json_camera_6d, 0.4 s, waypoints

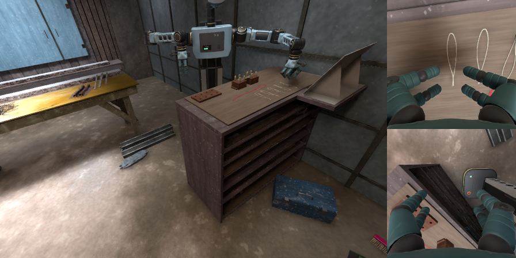R -67 -424 1275, 8 82 57, 4 -57 82, 89, tips 18 -53 131, 19 53 131, -19 53 131, -19 -53 131. L 665 -347 1224, 8 82 57, -89 32 -33, 34, tips 19 25 109, 19 -25 109, -19 -25 109, -19 25 110. Base. Camera 1403, -8 -82 -57
{"right": {"position": [-0.067, -0.424, 1.275], "rotation": [-0.996, 0.046, 0.075, 0.035, -0.575, 0.818], "gripper": 0.089, "thumb": [0.018, -0.053, 0.131], "index": [0.019, 0.053, 0.131], "middle": [-0.019, 0.053, 0.131], "ring": [-0.019, -0.053, 0.131]}, "left": {"position": [0.665, -0.347, 1.224], "rotation": [0.453, 0.480, -0.751, -0.888, 0.316, -0.334], "gripper": 0.034, "thumb": [0.019, 0.025, 0.109], "index": [0.019, -0.025, 0.109], "middle": [-0.019, -0.025, 0.109], "ring": [-0.019, 0.025, 0.110]}, "base": [0.000, 0.000, 0.000]}

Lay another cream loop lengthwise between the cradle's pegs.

{"right": {"position": [-0.067, -0.424, 1.275], "rotation": [-0.996, 0.046, 0.075, 0.035, -0.575, 0.818], "gripper": 0.090, "thumb": [0.018, -0.053, 0.131], "index": [0.019, 0.053, 0.131], "middle": [-0.019, 0.053, 0.131], "ring": [-0.019, -0.053, 0.131]}, "left": {"position": [0.667, -0.308, 1.245], "rotation": [0.494, 0.461, -0.737, -0.866, 0.339, -0.368], "gripper": 0.033, "thumb": [0.019, 0.025, 0.109], "index": [0.019, -0.025, 0.109], "middle": [-0.019, -0.025, 0.109], "ring": [-0.019, 0.025, 0.109]}, "base": [0.000, 0.000, 0.000]}
